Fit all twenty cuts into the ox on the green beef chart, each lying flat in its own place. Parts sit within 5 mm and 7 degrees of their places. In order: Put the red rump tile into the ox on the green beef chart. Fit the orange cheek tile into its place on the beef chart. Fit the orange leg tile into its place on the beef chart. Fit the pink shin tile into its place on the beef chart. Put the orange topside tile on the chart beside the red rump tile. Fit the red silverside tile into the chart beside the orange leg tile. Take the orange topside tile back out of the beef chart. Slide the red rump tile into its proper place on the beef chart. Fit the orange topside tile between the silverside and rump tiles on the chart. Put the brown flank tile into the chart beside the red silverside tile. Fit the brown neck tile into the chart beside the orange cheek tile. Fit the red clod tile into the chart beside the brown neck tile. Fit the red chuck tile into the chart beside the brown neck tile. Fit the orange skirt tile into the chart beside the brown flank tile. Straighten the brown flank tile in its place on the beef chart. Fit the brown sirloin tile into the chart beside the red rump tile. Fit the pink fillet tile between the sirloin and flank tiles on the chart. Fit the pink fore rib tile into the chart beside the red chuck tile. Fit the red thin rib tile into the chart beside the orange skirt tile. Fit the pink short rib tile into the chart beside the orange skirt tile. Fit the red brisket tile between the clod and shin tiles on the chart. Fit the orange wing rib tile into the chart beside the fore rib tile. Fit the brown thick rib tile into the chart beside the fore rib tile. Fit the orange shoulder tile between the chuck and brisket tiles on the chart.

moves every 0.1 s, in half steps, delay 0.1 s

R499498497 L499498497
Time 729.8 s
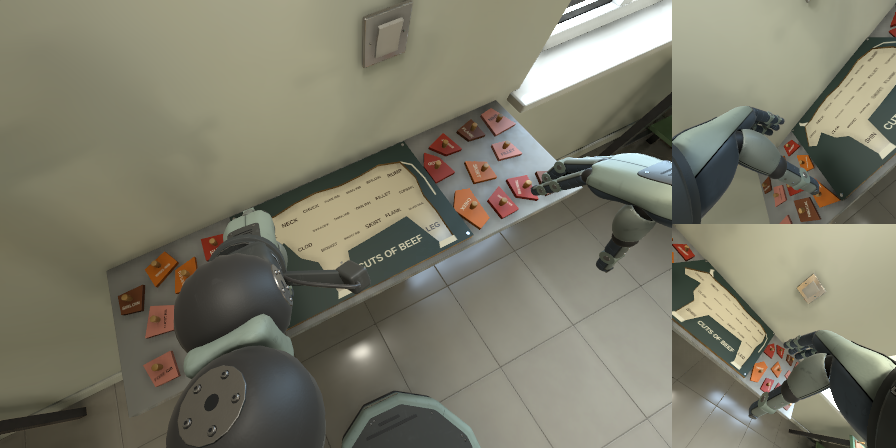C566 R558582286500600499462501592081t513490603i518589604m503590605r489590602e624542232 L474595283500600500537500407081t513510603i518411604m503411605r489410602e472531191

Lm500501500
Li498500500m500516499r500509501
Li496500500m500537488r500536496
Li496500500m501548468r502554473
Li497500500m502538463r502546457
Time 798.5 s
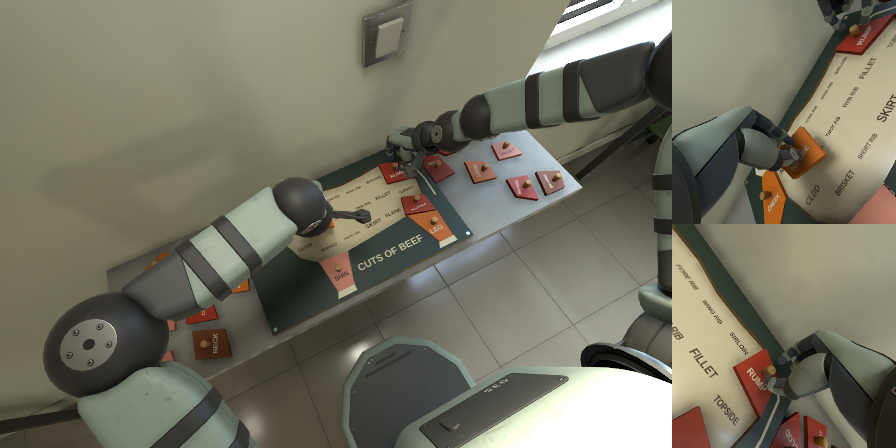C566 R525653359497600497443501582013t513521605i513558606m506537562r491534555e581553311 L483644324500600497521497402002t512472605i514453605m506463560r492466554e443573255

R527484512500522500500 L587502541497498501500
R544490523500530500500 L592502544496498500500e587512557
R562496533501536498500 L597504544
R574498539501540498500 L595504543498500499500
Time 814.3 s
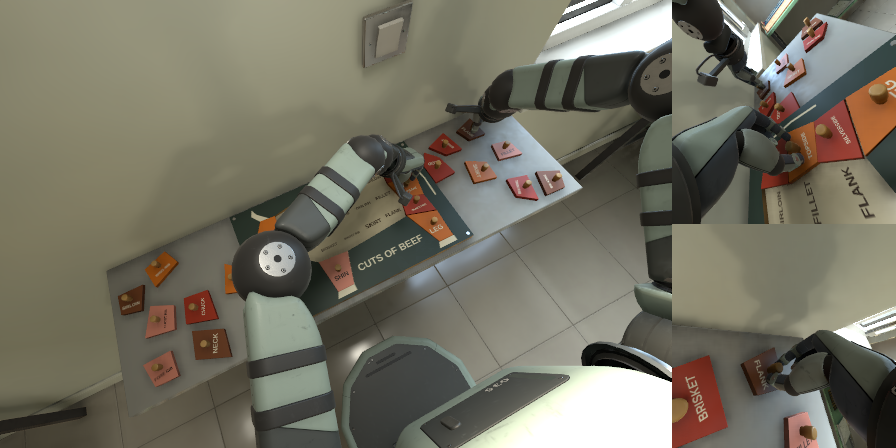C566 R578660388500600499541501591003t513527605i514549606m506537560r491534553e587564317 L532655347505600499423503436014t512479605i512442606m506463562r492466555e475587275

R497474496500498500500
R497454494500494500500
R490446485500486500500
R479452475500478500500
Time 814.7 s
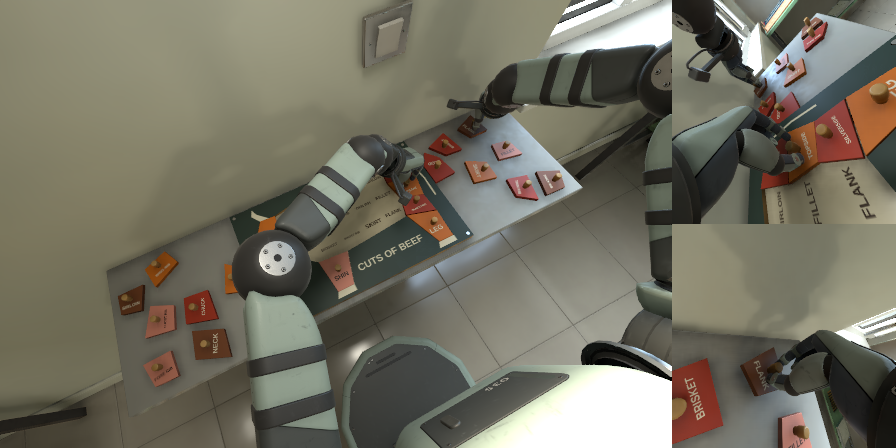C566 R578656388500600499539501592003t513527605i514549606m506537560r491534553e588560316 L532655347505600499423503436014t512479605i512442606m506463562r492466555e475587275

R462466460500466500500 L498496495
R449478446500458500500e522470480 L497492496
R437488435500456500500 L499480497
R427494428500456500500 L499470497502498501500
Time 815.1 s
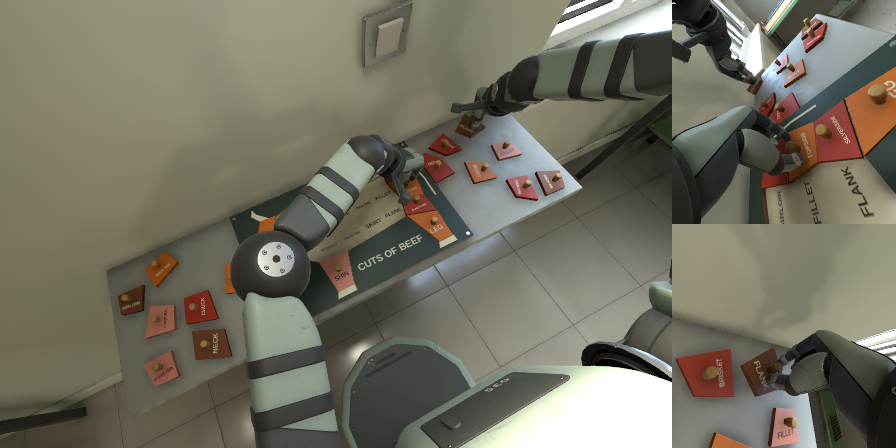C566 R569648380500600499513501599003t513527605i514549606m506537560r491534553e593551309 L532654347505600499423503436014t512479605i512442606m506463562r492466555e474586275

R423498423500456500500 L497468494502496501500
R421498422500456500500 L489472490500492500500
R421498422500454500500 L477482479500486500500
R423498423500454500500 L463488467500480500500
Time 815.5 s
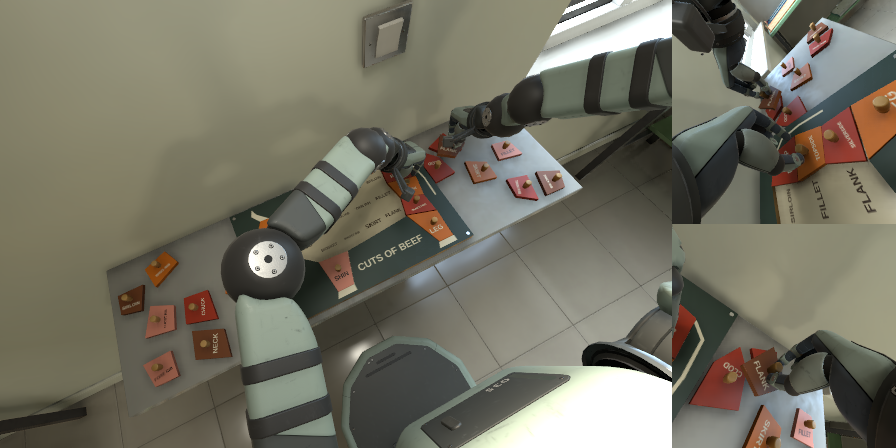C566 R553648364500600499481501598003t513527605i514549606m506537560r491534553e592546305 L531648346505600499426503433014t512479605i512442606m506463562r492466555e471582273

R424498421499456502500 L446494453500474500500
R424498421499456502500 L430498440499470502500
R423498423500456500500 L419498430499468502500e412496452
R425500424500456500500 L415498426500468500500
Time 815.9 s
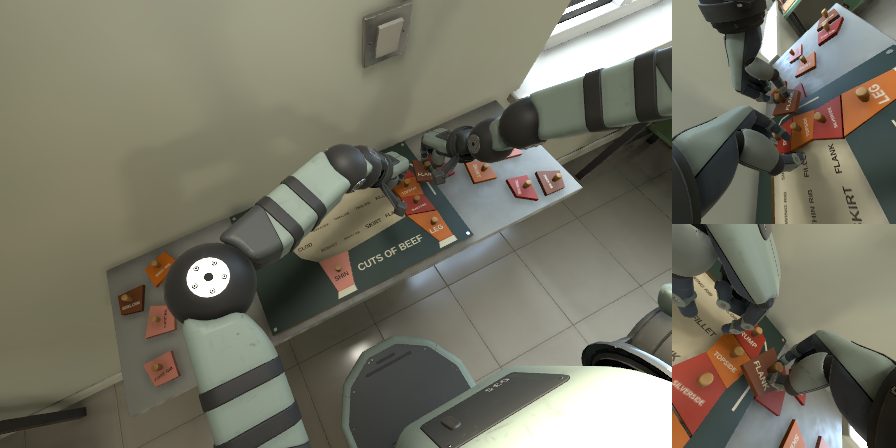C566 R537648348500600499450500587003t513527605i514549606m506537560r491534553e588543303 L518647336504600500441503420014t512479605i512442606m506463562r492466555e454580265

R431502430500456500500e481506506 L413500425500468500500
R441506440500456500500 L413498425499468502500
R457514457500462500500 L413498425497468501500
R472522472500470500500 L415498426497468501500
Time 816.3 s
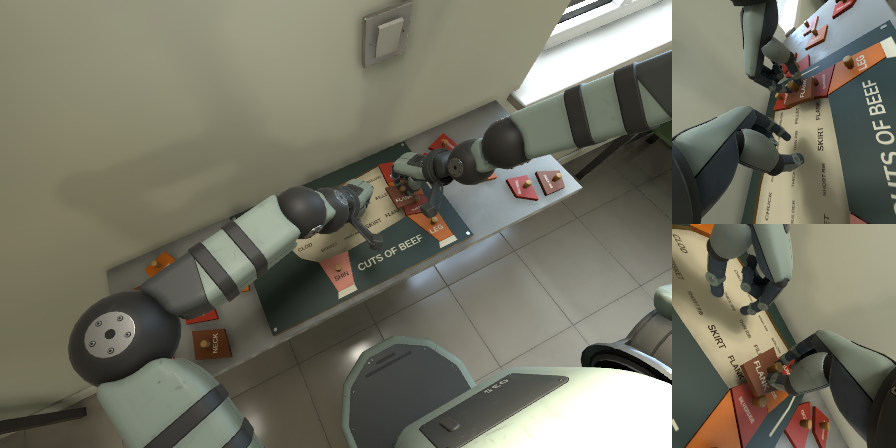C566 R524649334500600500426500567003t513527605i514549606m506537560r491534553e584545305 L500647321503600501461503408014t512479605i512442606m506463562r492466555e438578251

R485526485500482500500 L415500426499468502500e445498424
R495524493499490502500 L415498426499468502500e451504422
R500514496 L413498425499468502500e455506418
L414498427499468502500e460504413
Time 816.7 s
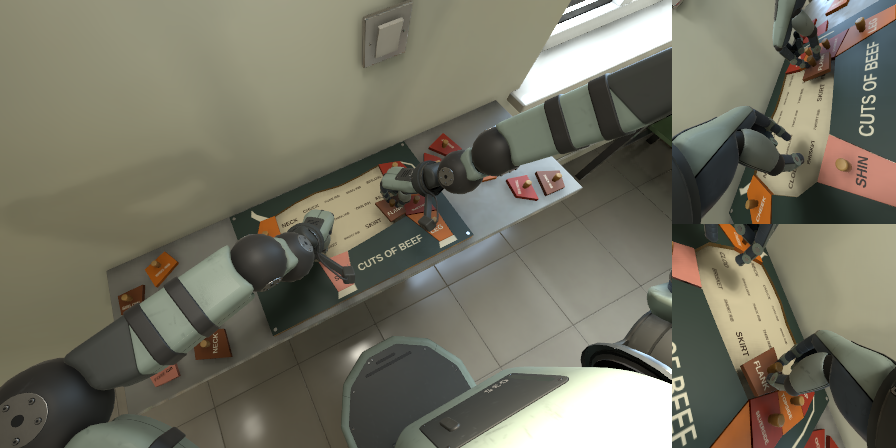C566 R521654332500600499418500557003t513527605i514549606m506537560r491534553e583548308 L481647306502600502484502401014t512479605i512442606m506463562r492466555e427578233

L415500426497470501500e466508410
L415498426497470501500e473510406
L413498425499468502500e479516403
L414498427499468502500e484522401
